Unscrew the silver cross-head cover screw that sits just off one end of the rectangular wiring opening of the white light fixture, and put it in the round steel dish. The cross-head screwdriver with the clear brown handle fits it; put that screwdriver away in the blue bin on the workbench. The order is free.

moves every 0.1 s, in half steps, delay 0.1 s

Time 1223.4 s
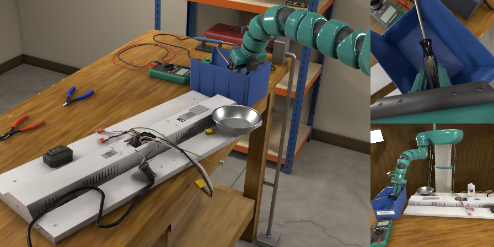C529 R551682656483589542591497542025e597617586

hold
hold
R501498496
hold
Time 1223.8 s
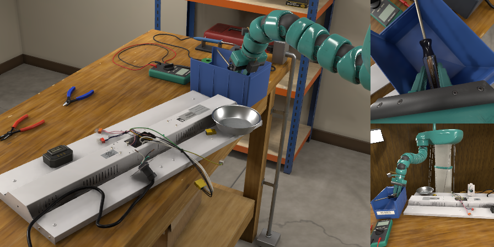C529 R551683656483589542591497542025e599626586

R501500498
hold
hold
hold
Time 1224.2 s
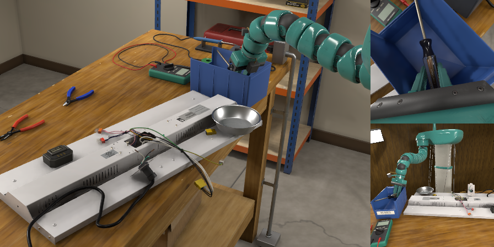C529 R551684656483589542591497542025e599626587

hold
R498496495
hold
hold
hold
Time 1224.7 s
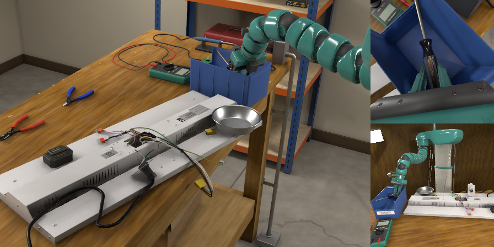C529 R551683656483589542591497542025e599626586

R501498498500500500509
hold
hold
hold
